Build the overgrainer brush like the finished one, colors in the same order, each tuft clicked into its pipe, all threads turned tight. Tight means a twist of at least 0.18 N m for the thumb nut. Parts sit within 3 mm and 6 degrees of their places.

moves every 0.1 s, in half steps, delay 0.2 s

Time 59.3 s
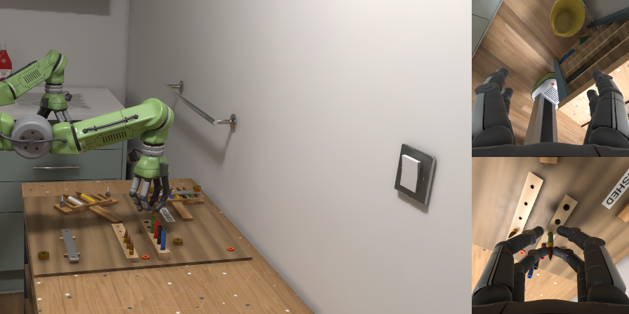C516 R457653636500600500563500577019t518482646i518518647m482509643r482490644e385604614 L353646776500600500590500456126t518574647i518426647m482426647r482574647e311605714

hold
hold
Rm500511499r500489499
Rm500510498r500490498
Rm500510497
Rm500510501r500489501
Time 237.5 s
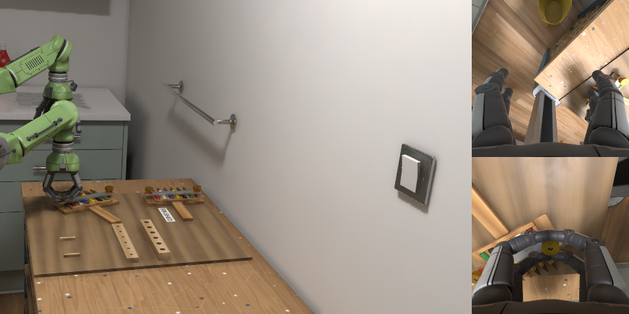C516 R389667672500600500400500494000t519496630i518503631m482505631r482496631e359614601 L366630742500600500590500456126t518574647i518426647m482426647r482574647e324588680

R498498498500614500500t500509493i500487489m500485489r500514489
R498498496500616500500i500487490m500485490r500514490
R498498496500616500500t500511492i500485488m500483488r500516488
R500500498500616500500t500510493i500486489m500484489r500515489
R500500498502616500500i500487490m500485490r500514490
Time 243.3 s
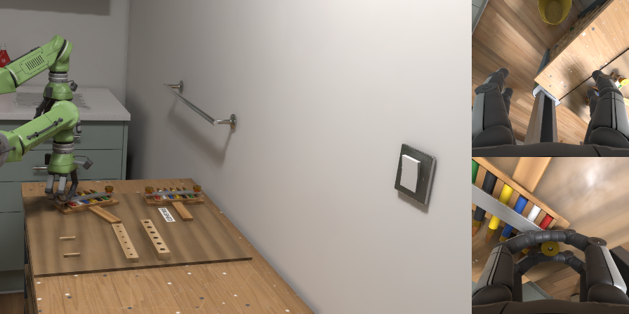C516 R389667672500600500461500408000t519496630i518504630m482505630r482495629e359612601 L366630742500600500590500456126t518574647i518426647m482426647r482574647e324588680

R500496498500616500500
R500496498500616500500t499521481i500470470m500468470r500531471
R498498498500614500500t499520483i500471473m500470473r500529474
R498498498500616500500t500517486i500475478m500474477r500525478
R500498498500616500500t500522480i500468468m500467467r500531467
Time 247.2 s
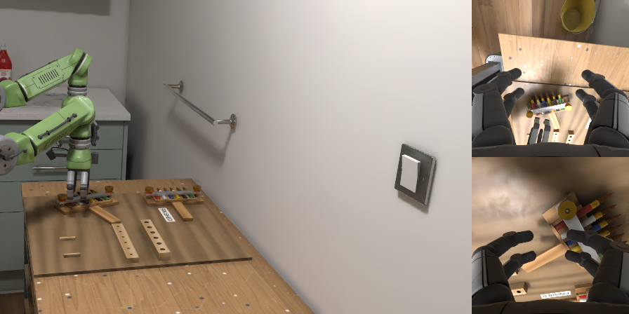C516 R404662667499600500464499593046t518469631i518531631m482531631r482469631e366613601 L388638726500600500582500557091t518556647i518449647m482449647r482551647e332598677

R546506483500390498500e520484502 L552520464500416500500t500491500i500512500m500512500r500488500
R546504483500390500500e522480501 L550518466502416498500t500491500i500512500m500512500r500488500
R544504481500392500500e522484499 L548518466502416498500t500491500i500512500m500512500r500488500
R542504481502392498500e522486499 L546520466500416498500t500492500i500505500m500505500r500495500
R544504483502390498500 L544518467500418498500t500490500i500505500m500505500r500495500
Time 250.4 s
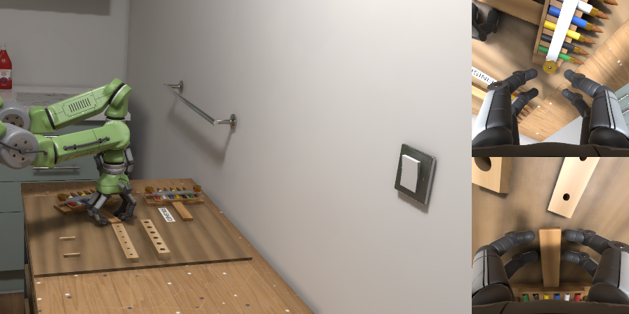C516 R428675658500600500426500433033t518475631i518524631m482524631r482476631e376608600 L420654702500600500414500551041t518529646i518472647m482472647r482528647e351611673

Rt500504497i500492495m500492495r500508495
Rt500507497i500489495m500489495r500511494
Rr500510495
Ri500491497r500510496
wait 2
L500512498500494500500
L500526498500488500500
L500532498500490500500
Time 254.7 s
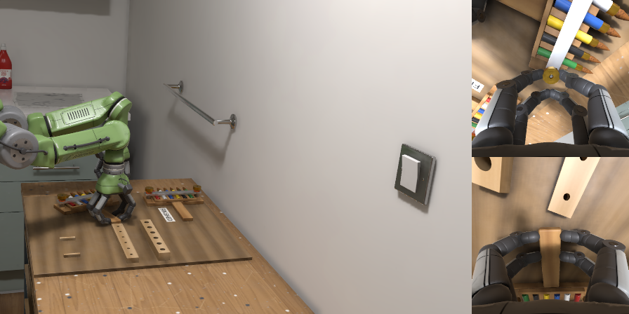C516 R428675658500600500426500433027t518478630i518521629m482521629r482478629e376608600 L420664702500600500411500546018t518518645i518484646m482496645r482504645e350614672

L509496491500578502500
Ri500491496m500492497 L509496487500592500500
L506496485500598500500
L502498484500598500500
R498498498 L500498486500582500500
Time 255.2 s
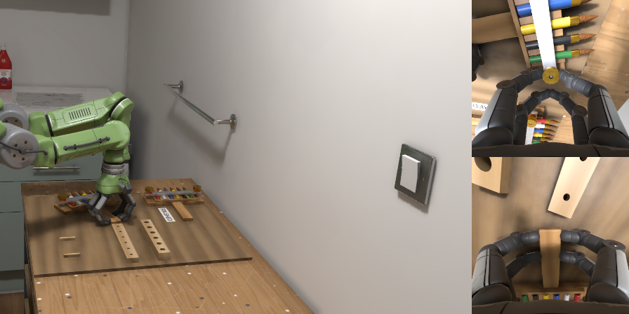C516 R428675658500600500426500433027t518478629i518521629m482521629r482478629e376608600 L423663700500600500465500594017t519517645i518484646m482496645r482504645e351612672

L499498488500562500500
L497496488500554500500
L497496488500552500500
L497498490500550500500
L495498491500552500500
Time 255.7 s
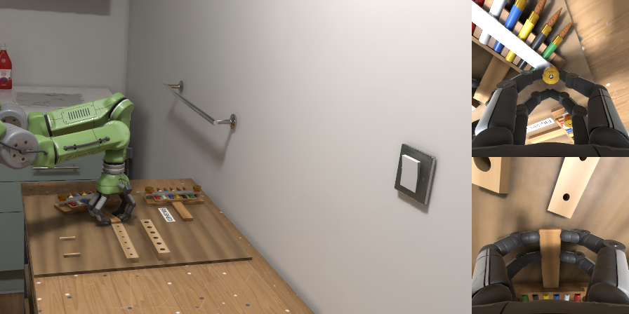C516 R428675658500600500426500433027t518478629i518521629m482521629r482478629e376608600 L423663697500600500527500596017t519518645i518484646m482496645r482504645e350612670

L495496489500552500500
L495496489500552500500
L493498491500552500500
L493498491500552500500
L493498491500552502500
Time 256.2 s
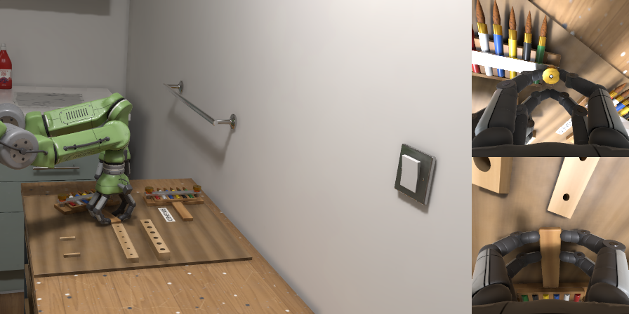C516 R428675658500600500426500433027t518478629i518521629m482521629r482478629e376608600 L422663695500600500569500572017t519518645i518484646m482496645r482504645e349612669

L491498491500552502500
L491498493500552500500
L491498493500550500500
L493496495500532500500
hold
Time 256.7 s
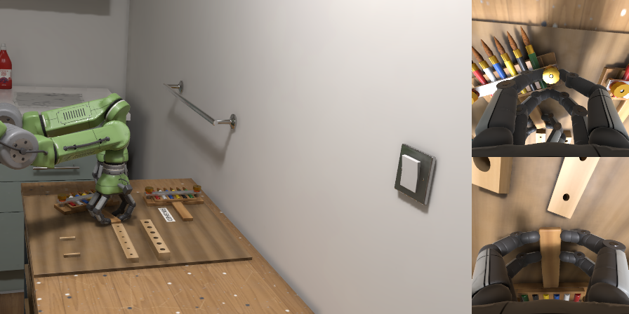C516 R428675658500600500426500433027t518478629i518521629m482521629r482478629e376608600 L420663694500600500595500531018t520517645i518484646m482496645r482504645e347611668

hold
Lt499470484i501543472m500538470r500462470
Lt499489496i500517493m500515492r500485492
Lt500501500i500500501m500500501r500500501
Lt500501500i500499500m500499500r500501500
Lt500501500i500499500m500499500r500501500
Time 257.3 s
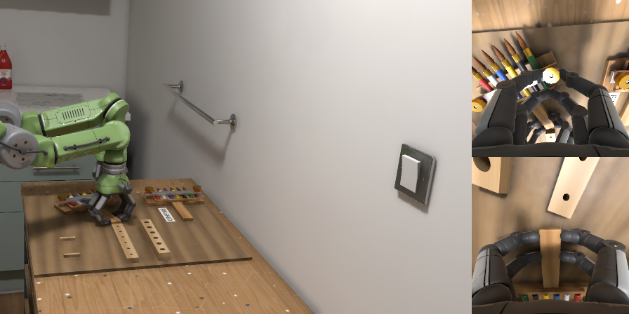C516 R428675658500600500426500433027t518478629i518521629m482521629r482478629e376608600 L420663694500600500596500527020t520519646i518483646m482494646r482506646e347611668

Lt500501499i500499499m500499499r500501499
Lt499505500i500495500m500494500r500506500
Lt499513500i500489499m500482500r500518500
Lt499511501i500491500m500481501r500519501
Lt499505501i500495500
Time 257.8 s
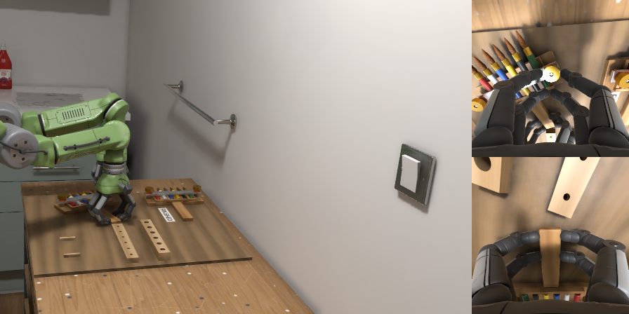C516 R428675658500600500426500433027t518478629i518521629m482521629r482478629e376608601 L420663694500600500596500527033t519526646i518477646m482487646r482513646e347611668

Lt499499500
Lt499496500r500503500
hold
Lm500499500
hold
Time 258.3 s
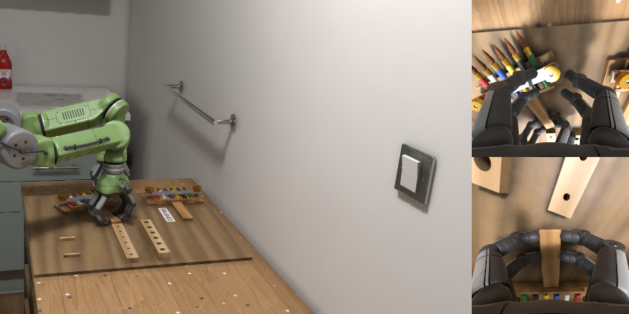C516 R428675658500600500426500433027t518478629i518521629m482521629r482478629e376608601 L420663694500600500596500527041t518529646i518472646m482473646r482527646e347611668

hold
L493470493500476500500t500501500i500499500m500499500r500501500
L488444487500448500500
L486456482500424500500m500499500r500501500
L480482480500408500500r500501500
L478494482500402500500
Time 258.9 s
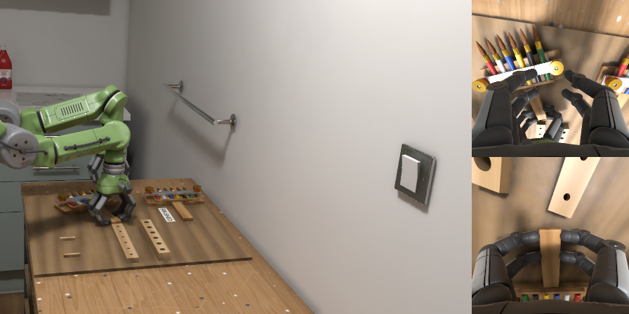C516 R428675658500600500426500433027t518478629i518521629m482521629r482478629e376608601 L418656692500600500581500558042t518529646i518471646m482472646r482528646e346611667

L476498483500402500500
L474496485500402500500
L470496485498402500500
L466496484498402500500
Re502500502 L464496484500402502500e473500491
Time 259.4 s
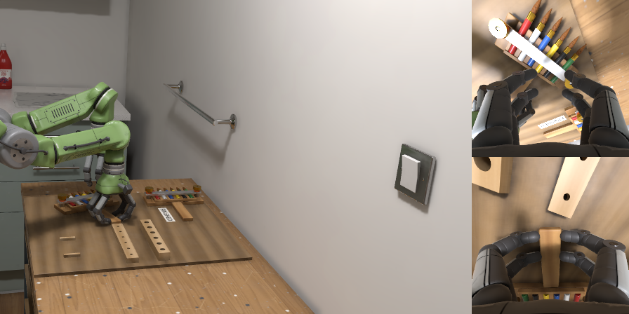C516 R428675658499600500426500433027t518478629i518521629m482521629r482478629e377608601 L411655688501600500501500600042t518529646i518471646m482471646r482529646e340615665

L462496484500402502500
L460496484500402500500
L458498483500402500500
L457498479500402500500
L455496477500402500500
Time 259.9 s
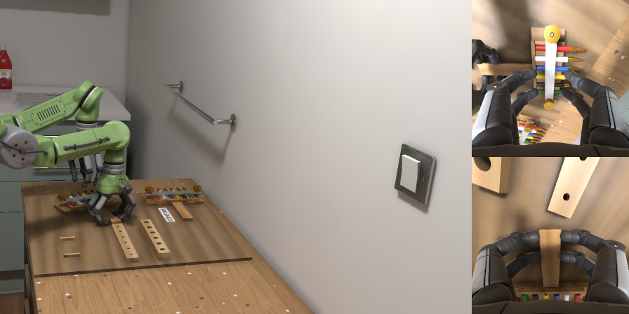C516 R428675658500600500426500433027t518478629i518521629m482521629r482478629e377608601 L400654684500600500420500560042t518529646i518471646m482471646r482529647e331618662

L453496473498402500500
L452496471498402500500
L456498471500410502500
L474498481500444502500
L491500493500480500500
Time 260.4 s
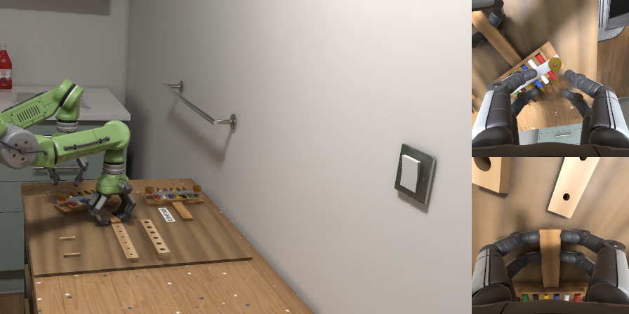C516 R428675658500600500426500433027t518478629i518521629m482521629r482478629e377608601 L388653677500600500404500473042t518529646i518471646m482471646r482529646e319619658

hold
hold
hold
hold
L498512500
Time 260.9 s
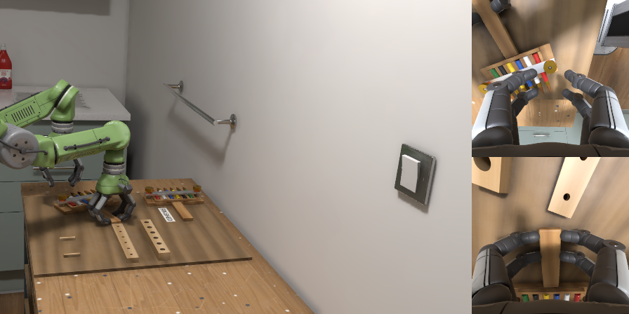C516 R428675658499600500426500433027t518478629i518521629m482521629r482478630e377608601 L387654676500600500407500464042t518529646i518471646m482471646r482529646e318619657

L500526500e500508500
L500532500e496504498
L498532498e494504499
L498528498500500500500
L500520498
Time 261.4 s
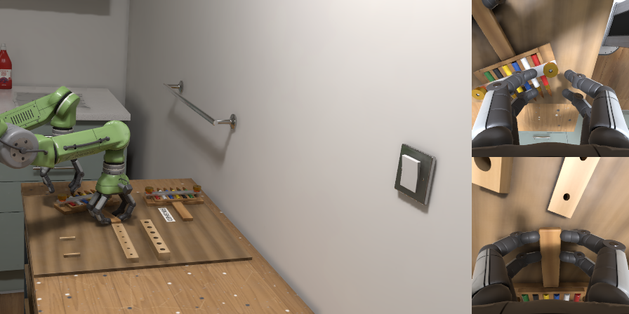C516 R428675658500600500426500433027t518478629i518521629m482521629r482478629e377608601 L387660676500600500407500464042t518529646i518471646m482471646r482529647e316621657

L500510498
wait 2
L498498498
Lt500498500i500502500m500502500r500497500
Lt500496500i500505500m500505500r500495500
hold
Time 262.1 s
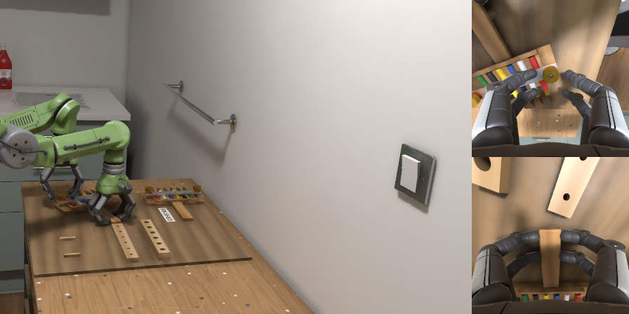C516 R428675658500600500426500433027t518478629i518521629m482521629r482478630e377608601 L387663676500600500407500464042t518529646i518471646m482471646r482529647e316622657

Lt500496500i500505500m500505500r500495500
Lt500496500i500505500m500505500r500495500
Lt500496500i500505500m500505500r500495500
Lt500496500i500505500m500505500r500495500
Lt500496500i500505500m500505500r500495500
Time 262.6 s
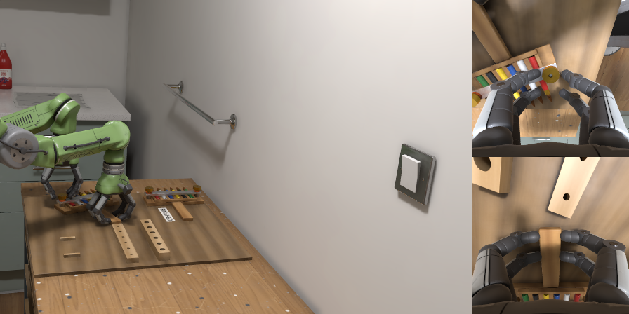C516 R428675658500600500426500433027t518478629i518521629m482521629r482478630e377608601 L387663676500600500407500464029t518523646i518478646m482478646r482522646e316622657

Lt500496500i500505500m500505500r500495500
Lt500499500i500499500m500505500r500495500
Lt500501500i500499500m500505500r500495500
Lm500505500r500495500
Lm500505500r500495500
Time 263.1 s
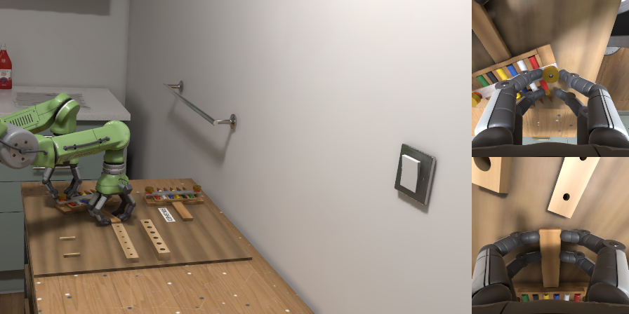C516 R428675658500600500426500433027t518478629i518521629m482521629r482478630e377608601 L388663676500600500407500464023t518520647i518480647m482485646r482515647e316622657

Lm500505500r500495500
Lm500505500r500495500
Lm500505500r500495500
Lt500492498i500512496m500510495r500490495
Lt500476490i500535483m500531480r500469480
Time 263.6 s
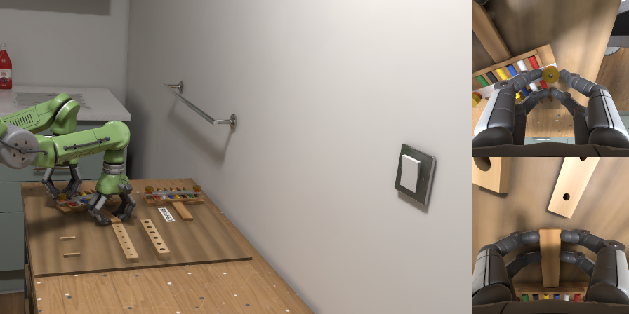C516 R428675658500600500426500433027t518478629i518521629m482521629r482478630e377608601 L387663676500600500407500464025t518521646i518480647m482492647r482508647e316622657

Rt500505497r500509497 Lt500464478i500550464m500545460r500455460
L498498498500504500500t500461475i500552458m500547455r500453455
L502498500500528500500t501461474i500552458r500453455
L506498501500554500500t501462475
L510498499500578500500
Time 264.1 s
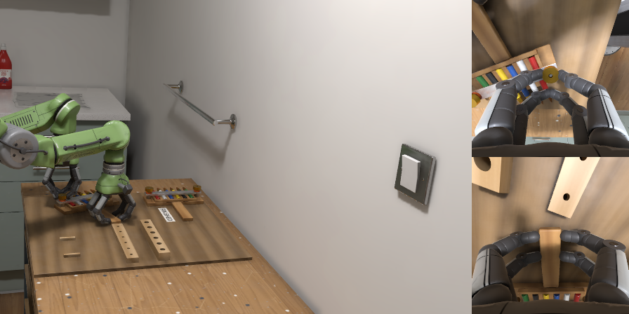C516 R428675658500600500426500433027t518478629i518521629m482521629r482478630e377608601 L388663676500600500405500468018t518517645i518483646m482496645r482504645e316621657

L514498496500594500500t499463476
L513498494500600500500
L511496493500596500500
L509498491500580500500
L507498491500562500500
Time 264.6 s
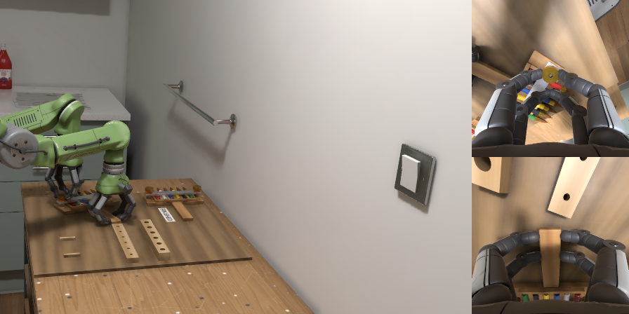C516 R428675658499600500426500433027t518478629i518521629m482521629r482478630e377608601 L391663676500600500411500547018t518516645i518483646m482496645r482504645e319619657

L505496491500554500500
L503498492498552500500
L503498492500552500500
L503498492500552500500
L501498490500552500500
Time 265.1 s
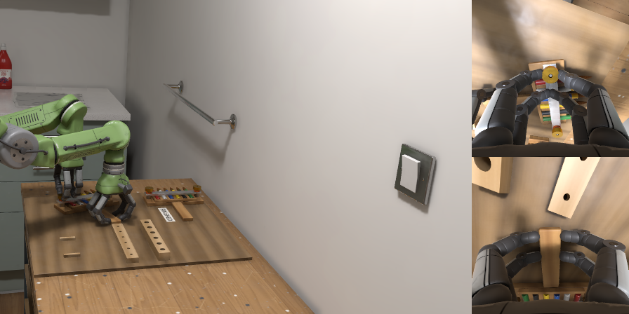C516 R428675658499600500426500433027t518478629i518521629m482521629r482478630e377608601 L393663674500600500452500588018t518517645i518483646m482496645r482504645e319617657

L501498490500552500500
L499498490500552500500
L499496490500552500500
L499498490500552500500
L497498490500552500500
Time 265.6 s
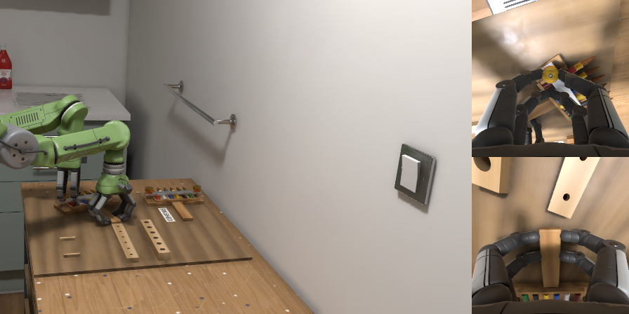C516 R428675658499600500426500433027t518478629i518521629m482521629r482478630e377608601 L394663672500600500499500600018t518517645i518483646m482496645r482504645e319615657

L497498490500554500500
L497496490500550500500
Re502500502 L497496492500530500500e498488498
L498498496500512500500
hold
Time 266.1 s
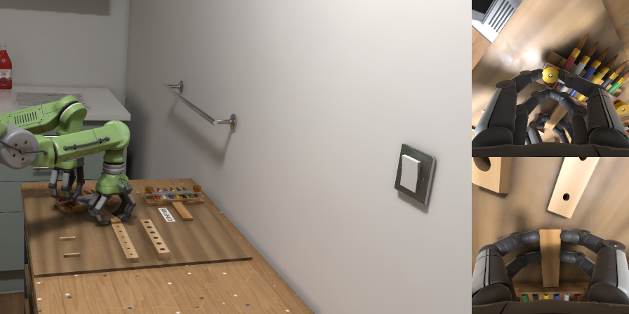C516 R428675658499600500426500433027t518478629i518521629m482521629r482478630e377608601 L393663670500600500544500590018t519517645i518483646m482496645r482504645e318613657

hold
Lt499470484i501543472m500539470r500461470
Lt500489496i500517494m500515492r500484492
Lt500501500i500500501m500500501r500500501
Lt500501500i500499500m500499500r500501500
Lt499501499i500499499m500499499r500501499
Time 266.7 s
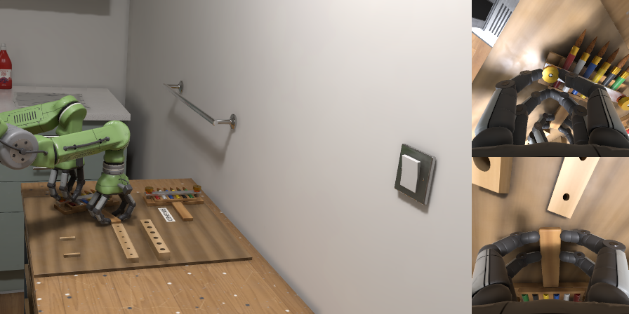C516 R428675658500600500426500433027t518478629i518521629m482521629r482478630e377608601 L393663670500600500546500589020t520518646i518482647m482494646r482505646e318613657

Lt500501499i500499499m500499499r500501499
Lt500505500i500495500m500494500r500506500
Lt499513501i500488500m500482501r500518501
Lt499511501i500490500m500481501r500519501
Ri499491496r499510496 Lt499505501i500496500
Lt500499500
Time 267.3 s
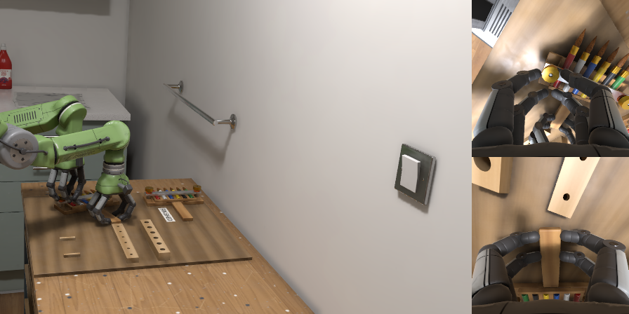C516 R428675658500600500426500433027t518478629i518521629m482521629r482478630e377608601 L393663670500600500546500589039t519528646i518473647m482483646r482517646e318613657

Lt500497500m500497500r500503500
hold
hold
Lt500499500
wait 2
L491474525500508500500t500495500i500505500m500505500r500495500
L484456556500516500500
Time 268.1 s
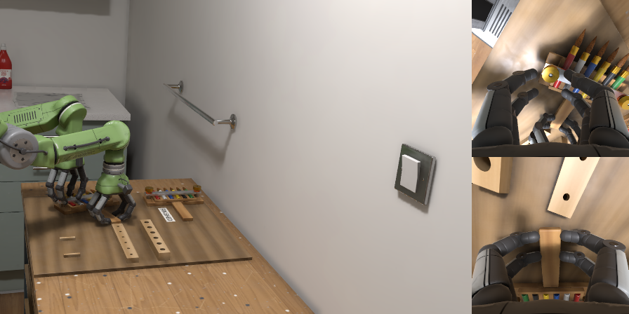C516 R428675658500600500426500433027t518478629i518521629m482521629r482478630e377608601 L393663670500600500546500589040t519528647i518472647m482472647r482528647e318613657

L479474583500524500500t500495500i500505500m500505500r500495500
L475504601502530500500t500495500i500505500m500505500r500495500
L475516601502530500500t500495500i500505500m500505500r500495500
L478516591502528500500t500495500i500505500m500505500r500495500
L482512575502524500500t500495500i500505500m500505500r500495500
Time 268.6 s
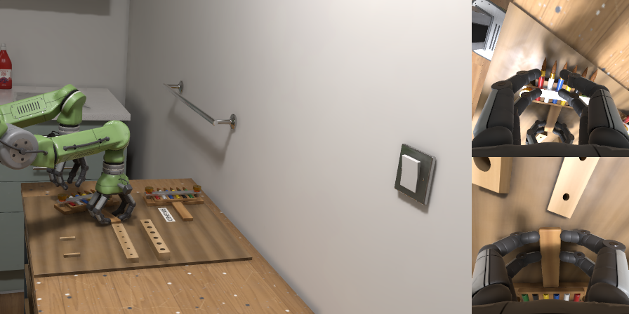C516 R428675658500600500426500433027t518478629i518521629m482521629r482478630e377608601 L388660693500600499565500576025t519520647i518479647m482479647r482520647e319610660

L487510558502518500500t500495500i500505500m500505500r500495500
L492504531502510500500t500495500i500505500m500505500r500495500
L497500508t500495500i500505500m500505500r500495500
Lt500495500i500505500m500505500r500495500
Lt500495500i500505500m500505500r500495500
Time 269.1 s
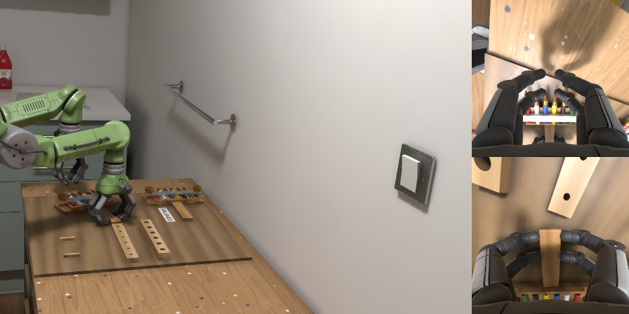C516 R428675658500600500426500433027t518478629i518521629m482521629r482478630e377608601 L385662706500600500575500566010t519512647i518486647m482486647r482513647e321609664

L498498498t500495500i500505500m500505500r500495500
Lt500495500i500505500m500505500r500495500
Re500514500 L498506498i500505500m500505500r500495500e502514502
L500520498t500495498i500508497m500508497r500492497
L500528496t500482490i500527485m500526485r500474485
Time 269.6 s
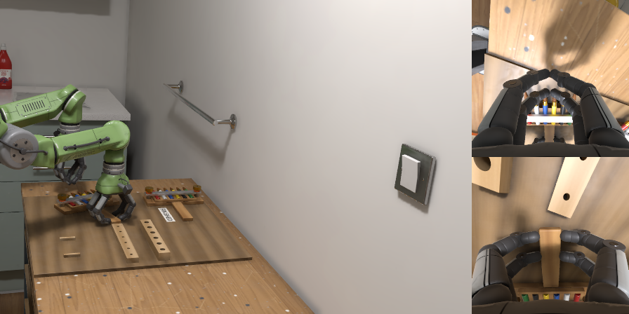C516 R428675658500600500426500433027t518478629i518521629m482521629r482478630e377609601 L385663706500600500575500566000t519506647i518492647m482493647r482507647e321611664

L502530496t500486493i500520490m500519490r500480490
L503526492t500494497i500509496m500508496r500491496
Rt501505498i499491496m499492497r499510495 L508512485t500498499i500504498m500504498r500496498
L509502487m500504498r500496498
Lm500504498
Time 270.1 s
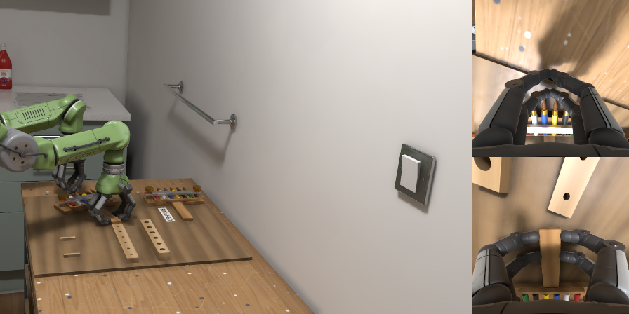C516 R428675658500600500426500433027t518478629i518521629m482521629r482478630e377610601 L386670705500600500575500566000t519505646i518493647m482494646r482506647e321614663

L498498498
L494498503r500496498
L493498505t500498498i500504498
L491498507
L491498507
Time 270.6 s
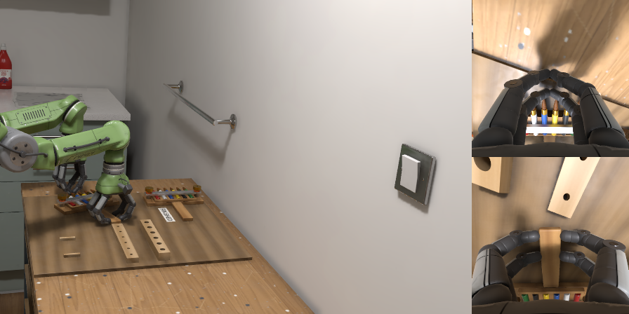C516 R428675658499600500426500433027t519478629i518521629m482521629r482478630e377610601 L386670705500600500575500566000t519505646i518493647m482493646r482506646e321614663

Lm500504498
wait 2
Rt500502499i500495498m500496499r500505498 Lt500500499i500501499m500501499r500499499
Rt500500499i500499500m500499500r500501500 Lt500512501i500489500m500489500r500511500
Rt500499500i500501500m500501500r500499500 Lt500524501i500477501m500477501r500524501
Rt500499500i500502500m500502500r500499500 Lt500525501i500475501m500475501r500526501
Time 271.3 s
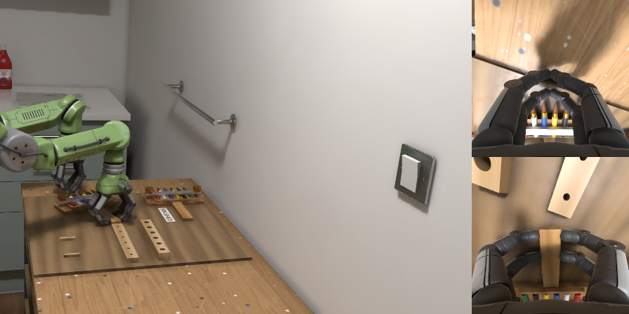C516 R428675658499600500426500433027t519478629i518521629m482521629r482478630e377610601 L385670706500600500575500566000t519507646i518493646m482493646r482507646e321614663

Rt500498500i500502500m500502500r500498500
Rt500497500i500502500m500503500r500498500
Rt500492501i500508501m500508500r500492500 Lt500501500r500503500
Li500499500m500499500
Rm500506501 Lr500499500
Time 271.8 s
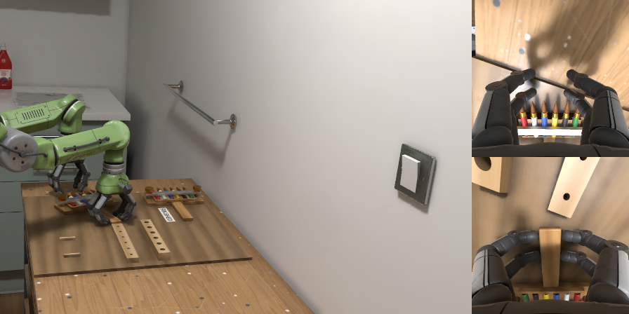C516 R428675658500600500426500433034t519474629i518524629m482525630r482475630e377610601 L385670706500600500575500566050t519533647i518467647m482467647r482533647e321614663

Lt500499500i500501500m500501500
hold
hold
R498488498 L498490498
R498470496i500501500 L498474498
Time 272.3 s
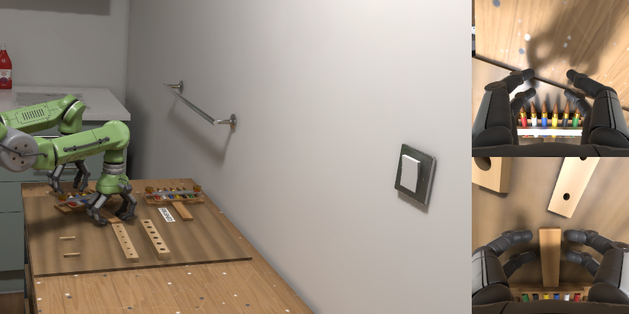C516 R428675658500600500426500433047t519468630i518531630m482532631r482468630e377610601 L385670706500600500575500566049t519532647i518468647m482468647r482533647e321614663

R497450492 L501456494
R496434482500502500500 L509442487
R494426468 L516436478
R493430455500500500500 L524440467
R490434449 L534446460
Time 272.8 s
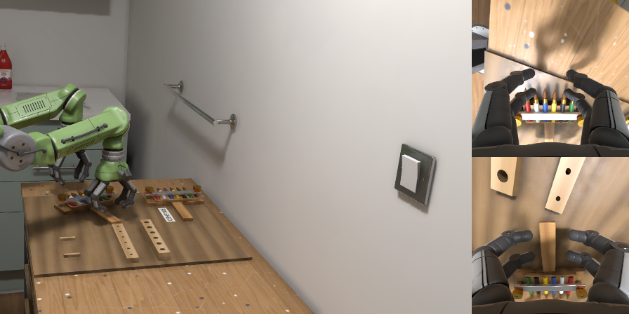C516 R427661655500600501426500433048t519468630i518532630m482532631r482468630e375609598 L387658704500600500575499566049t519532647i518468647m482468647r482533647e322609664

R490438449498500500500 L537450455
R493448453 L537454455
R493458460 L536456460
R495472472 L530460464
R496486486 L523468469
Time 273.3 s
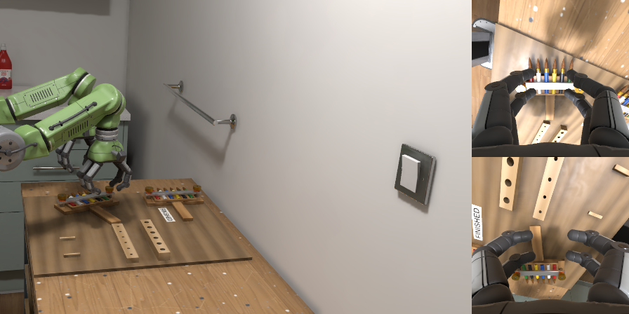C516 R425645642501600501426501433048t519468630i518532630m482532631r482468630e372606591 L397645693500600501575500566049t519532647i518468647m482468647r482533647e328603663

L514480480
R498500500 L505490491
hold
hold
hold
